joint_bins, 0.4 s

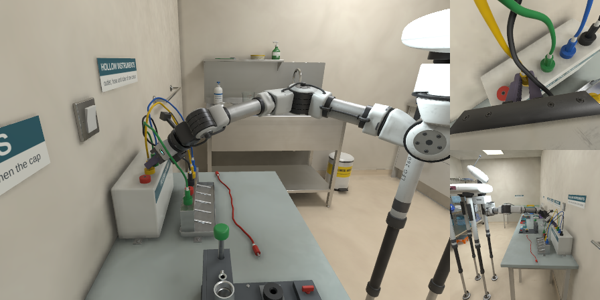R joints 49 100 -99 82 -126 60 73, 978 -156 1023, 70 -32 -64, -42 -91 0, 14. Torso joints 667. Base. Camera 805 550 1325, -7 -94 -35, -100 7 1

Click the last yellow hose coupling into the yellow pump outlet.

129 127 128 129 126 127 130 61 128 128 128 128
